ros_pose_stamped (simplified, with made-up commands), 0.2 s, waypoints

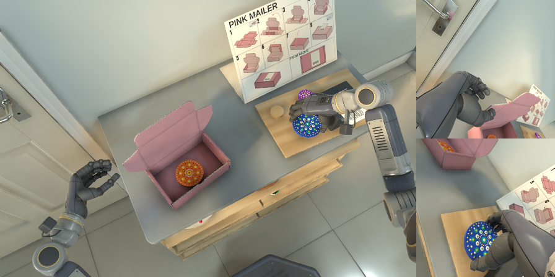R 494 -314 58, 0 0 -100, 81 58 0, 83, tips 16 -1 125, 21 97 125, 3 97 125, -12 92 122, -27 93 108. L 583 278 183, 17 -97 -17, -98 -17 -1, 29, tips 15 -25 125, 21 -69 126, 4 -69 125, -13 -70 121, -28 -72 109. Base. Camera 190 149 915, 43 -17 -89, -46 -88 -6
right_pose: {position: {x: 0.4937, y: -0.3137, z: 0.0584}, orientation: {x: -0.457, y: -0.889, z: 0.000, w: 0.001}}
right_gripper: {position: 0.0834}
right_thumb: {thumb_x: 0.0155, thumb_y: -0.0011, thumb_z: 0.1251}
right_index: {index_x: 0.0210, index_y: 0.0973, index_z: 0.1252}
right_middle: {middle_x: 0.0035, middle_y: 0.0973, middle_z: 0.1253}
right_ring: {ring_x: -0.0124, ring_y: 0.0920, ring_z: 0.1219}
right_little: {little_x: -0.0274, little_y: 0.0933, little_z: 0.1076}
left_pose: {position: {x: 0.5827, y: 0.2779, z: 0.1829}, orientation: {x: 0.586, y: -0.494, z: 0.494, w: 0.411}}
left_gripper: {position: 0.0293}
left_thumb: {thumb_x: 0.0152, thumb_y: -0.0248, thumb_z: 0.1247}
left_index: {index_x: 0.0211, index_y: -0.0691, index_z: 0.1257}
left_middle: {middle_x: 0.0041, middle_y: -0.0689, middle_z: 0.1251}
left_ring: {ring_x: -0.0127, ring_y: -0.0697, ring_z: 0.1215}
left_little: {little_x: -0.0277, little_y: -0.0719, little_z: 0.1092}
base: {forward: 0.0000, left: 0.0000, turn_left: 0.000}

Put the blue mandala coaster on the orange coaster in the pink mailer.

right_pose: {position: {x: 0.5050, y: -0.2797, z: 0.0924}, orientation: {x: -0.418, y: -0.909, z: -0.001, w: -0.001}}
right_gripper: {position: 0.0689}
right_thumb: {thumb_x: 0.0161, thumb_y: 0.0202, thumb_z: 0.1260}
right_index: {index_x: 0.0203, index_y: 0.0842, index_z: 0.1265}
right_middle: {middle_x: 0.0038, middle_y: 0.0904, middle_z: 0.1254}
right_ring: {ring_x: -0.0124, ring_y: 0.0916, ring_z: 0.1219}
right_little: {little_x: -0.0274, little_y: 0.0936, little_z: 0.1081}
left_pose: {position: {x: 0.5825, y: 0.2779, z: 0.1830}, orientation: {x: 0.586, y: -0.494, z: 0.494, w: 0.411}}
left_thumb: {thumb_x: 0.0154, thumb_y: -0.0245, thumb_z: 0.1247}
left_index: {index_x: 0.0211, index_y: -0.0692, index_z: 0.1258}
left_middle: {middle_x: 0.0041, middle_y: -0.0688, middle_z: 0.1255}
left_ring: {ring_x: -0.0127, ring_y: -0.0701, ring_z: 0.1215}
left_little: {little_x: -0.0277, little_y: -0.0722, little_z: 0.1091}
base: {forward: 0.0000, left: 0.0001, turn_left: 0.000}
